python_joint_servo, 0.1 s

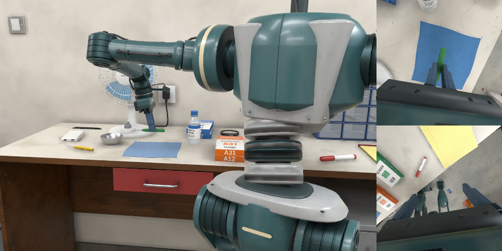R joints 92 43 -63 114 -76 115 -105, 380 -172 395, 0 0 -100, 0 -100 0, 110. L joints 80 122 -98 106 103 -71 -81, 194 566 185, 10 -18 -98, -87 -49 0, 13. Torso joints 371. Base. Camera -768 -209 469, 82 52 -22, 54 -84 1
right.servo_j([1.613, 0.746, -1.103, 1.986, -1.326, 2.008, -1.840])
right.gripper.move(0.110)
left.servo_j([1.402, 2.134, -1.705, 1.853, 1.795, -1.241, -1.407])
left.gripper.move(0.013)
torso.move(0.371)
base.move(0.000, 0.000, 0.000)

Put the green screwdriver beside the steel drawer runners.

right.servo_j([1.613, 0.745, -1.104, 1.985, -1.326, 2.008, -1.841])
left.servo_j([1.402, 2.116, -1.725, 1.844, 1.791, -1.219, -1.402])
left.gripper.move(0.008)
